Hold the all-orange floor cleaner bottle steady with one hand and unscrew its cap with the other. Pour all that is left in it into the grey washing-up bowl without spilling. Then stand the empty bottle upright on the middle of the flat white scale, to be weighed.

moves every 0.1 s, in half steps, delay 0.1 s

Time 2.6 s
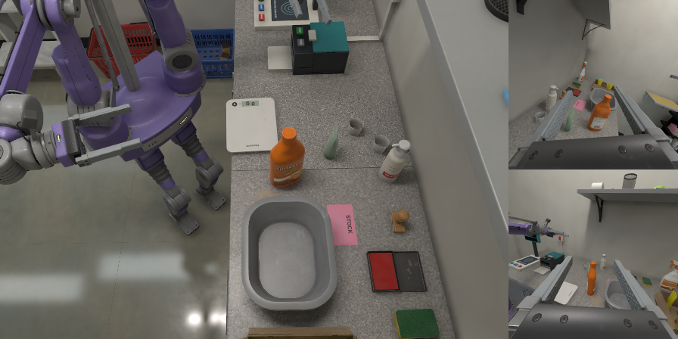C561 R436649360593507537537501407080e374642441 L534666453519507402410461480080e424643486

hold
R504506502 L500500497502500496500
R512516503 L500500493505502489500
R526534508500500503500 L498498484509506479500
R539552513502500506500 L500498476514510468500
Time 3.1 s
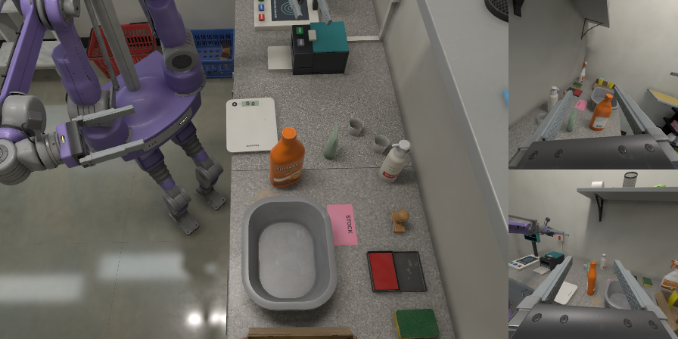C561 R438652360593507537537501407080e373642441 L534666452518508402408466480080e424643486

R552568517500500507500 L499498468517512455500
R561582520500500507500 L500498463518514447500
R565588522500500507500 L498498460522518442500
R568590522499498508500 L497496458522520442500
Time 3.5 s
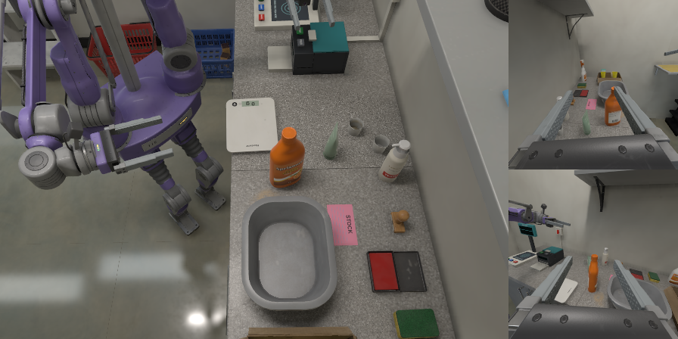C561 R450667365592511537537503407080e371642442 L534665445513516402401502487080e424643487

R568590522499500508500 L495496459519522441500
R568590522499500508500 L496498461518522440500
R567590523498500507500 L494498462518524440500
R567590520496500508500 L492496461516526441500
